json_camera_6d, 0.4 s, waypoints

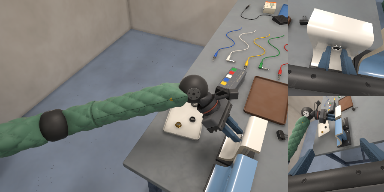R 170 275 253, 26 -29 92, 89 44 -11, 110. L 298 124 636, 71 70 14, -52 64 -56, 24. Camera 662, -7 -69 -72
{"right": {"position": [0.170, 0.275, 0.253], "rotation": [0.373, -0.849, -0.374, 0.890, 0.442, -0.114], "gripper": 0.110}, "left": {"position": [0.298, 0.124, 0.636], "rotation": [0.477, -0.320, -0.818, -0.524, 0.643, -0.558], "gripper": 0.024}}

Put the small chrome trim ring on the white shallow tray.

{"right": {"position": [0.170, 0.275, 0.253], "rotation": [0.372, -0.849, -0.375, 0.890, 0.441, -0.115], "gripper": 0.110}, "left": {"position": [0.296, 0.123, 0.637], "rotation": [0.469, -0.316, -0.825, -0.532, 0.644, -0.549], "gripper": 0.000}}
